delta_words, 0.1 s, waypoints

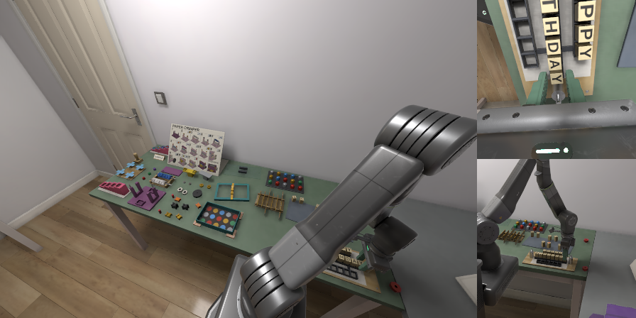R 483 704 253, -1 100 0, 33 0 94, 27. Base. Camera 751, 0 60 80, 100 0 0

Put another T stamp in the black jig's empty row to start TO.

R left 4 up 28 away 8 tipaway 0 B501500501
